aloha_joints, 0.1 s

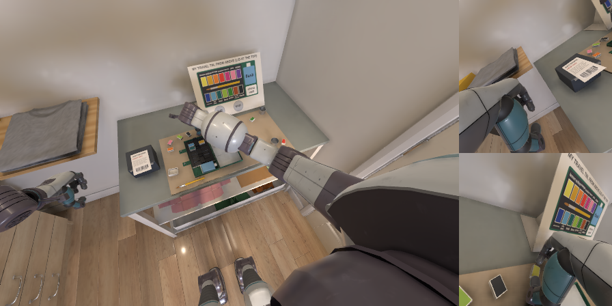R joints 45 15 -49 80 1 -88 76, 757 -74 16, 0 0 -100, 82 -57 0, 17, tips 24 32 133, 25 84 135, 9 54 93. L joints -3 82 -19 124 32 -47 61, 482 441 112, -1 0 -100, -100 -8 1, 17, tips 24 -32 133, 26 -84 135, 8 -54 93. Torso joints 565. Camera 100 -21 733, 53 -17 -83, -31 -95 0
[-0.060, 1.437, -0.325, 2.163, 0.563, -0.824, 1.073, 0.14, 0.024, -0.032, 0.133, 0.026, -0.084, 0.135, 0.008, -0.054, 0.093, 0.790, 0.264, -0.860, 1.399, 0.016, -1.529, 1.327, 0.14, 0.024, 0.032, 0.133, 0.025, 0.084, 0.135, 0.009, 0.054, 0.093, 0.565]

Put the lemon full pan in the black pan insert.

[-0.061, 1.439, -0.324, 2.164, 0.562, -0.823, 1.074, 0.14, 0.024, -0.032, 0.133, 0.026, -0.084, 0.135, 0.008, -0.054, 0.093, 0.788, 0.263, -0.862, 1.396, 0.014, -1.524, 1.329, 0.14, 0.024, 0.031, 0.133, 0.026, 0.084, 0.135, 0.009, 0.054, 0.092, 0.565]
